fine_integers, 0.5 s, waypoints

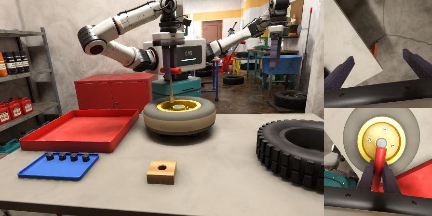R 307 -250 1072, 0 0 -100, 11 -99 0, 21. L 470 250 1077, 0 0 -100, -34 94 0, 128. Base. Camera 973 -776 1197, -78 55 -29, 59 80 -6
30660,-25007,107191,31356,1807,44,2076,46986,24960,107723,-5494,30912,27,12800,0,0,0

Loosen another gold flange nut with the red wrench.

31793,-23806,107929,27834,-14539,13,0,46974,24952,107770,-5487,30907,20,12800,7,-8,-1
